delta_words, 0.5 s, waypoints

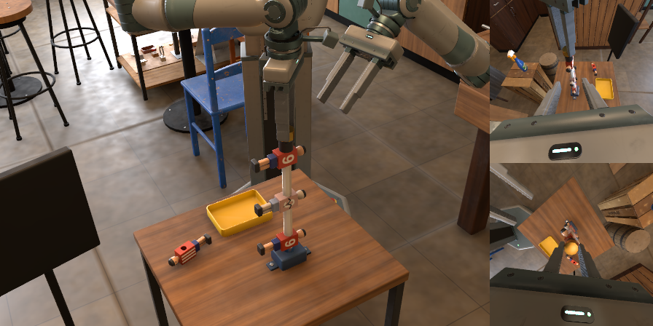R 44 601 930, 0 100 0, -30 0 -95, 35. L 154 597 1021, -60 64 -48, -63 0 78, 54. Base. Camera 978, -4 59 81, 100 6 0

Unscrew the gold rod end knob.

R left 1 up 1 away 1 ccw 71 close 35 L left 1 close 1 B500500500
